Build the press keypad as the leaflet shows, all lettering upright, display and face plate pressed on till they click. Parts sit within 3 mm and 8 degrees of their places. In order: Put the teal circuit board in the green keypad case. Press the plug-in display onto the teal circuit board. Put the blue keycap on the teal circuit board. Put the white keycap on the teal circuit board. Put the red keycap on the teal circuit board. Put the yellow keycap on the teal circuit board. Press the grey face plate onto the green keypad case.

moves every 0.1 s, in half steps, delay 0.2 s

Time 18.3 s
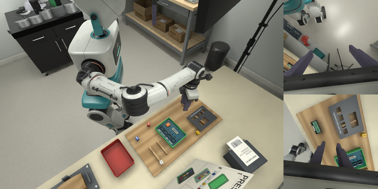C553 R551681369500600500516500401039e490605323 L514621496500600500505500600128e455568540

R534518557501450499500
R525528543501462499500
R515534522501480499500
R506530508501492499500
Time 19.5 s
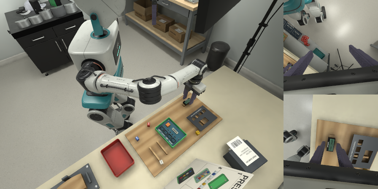C553 R560694384500600500559500419039e502612339 L514621496500600500505500600128e455568540

hold
R500500500500500500476
hold
hold
hold
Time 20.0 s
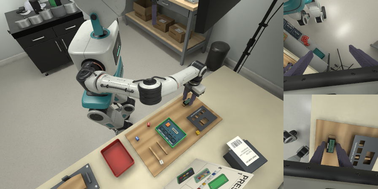C553 R560695384500600500559500419039e503613339 L514621496500600500505500600128e455568540

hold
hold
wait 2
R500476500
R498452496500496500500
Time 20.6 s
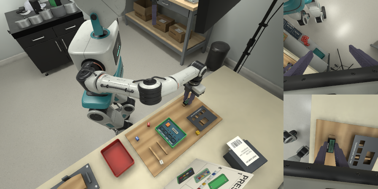C553 R560695384500600500559500419025e503613339 L514621496500600500505500600128e455568540

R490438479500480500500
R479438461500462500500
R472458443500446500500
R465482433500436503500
